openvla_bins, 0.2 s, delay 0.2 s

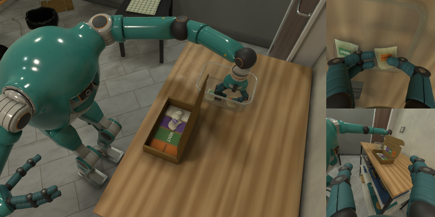R -320 179 658, 77 -48 43, 63 43 -65, 126, tips 0 -75 146, 12 74 147, -12 74 147. L 272 -35 1018, -2 57 82, 95 27 -16, 24, tips 0 21 130, 12 -20 131, -12 -20 130. Base. Camera 818, 1 -58 -82

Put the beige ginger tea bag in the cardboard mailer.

128 128 128 128 128 128 255 128 128 128 128 128 128 128 128 128 120 125 128 128 128 128 72 128 135 128 128 122 128 128 122 128 128 128 128
